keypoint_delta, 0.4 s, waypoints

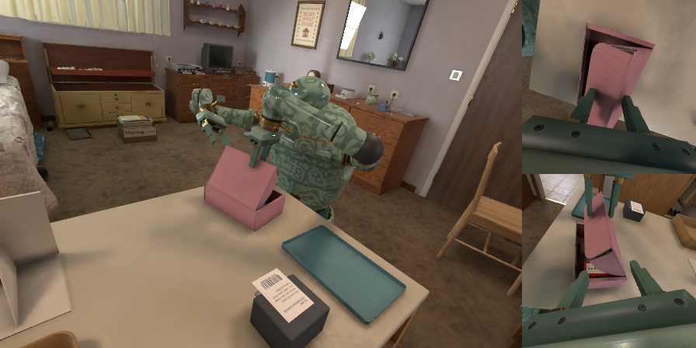R -101 358 928, 46 54 -70, -56 -43 -70, 69. L 36 365 812, -16 99 2, -58 -8 -81, 46. Base. Camera 550, 6 45 89, 99 -13 0

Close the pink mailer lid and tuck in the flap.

R468475454493498492451561528 L521517516479487482476503470 B500500500
